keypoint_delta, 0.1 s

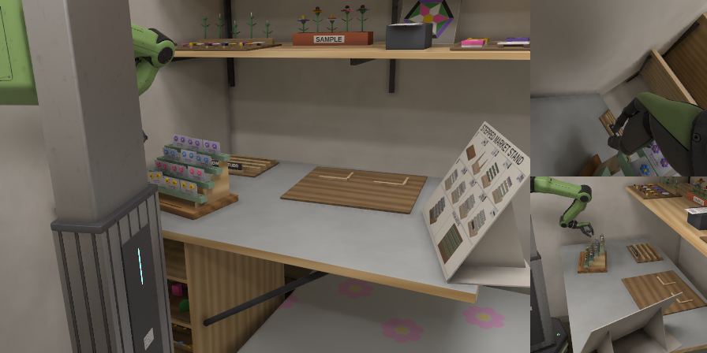R -419 418 1651, 43 83 36, 11 -44 89, 0, tips 20 36 124, 21 60 125, 6 34 78, -10 33 67. Base. Camera 559, -1 30 95, 100 3 0

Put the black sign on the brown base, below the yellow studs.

R505512556510492509506491509i500500500m500500500r500500500 B500500500
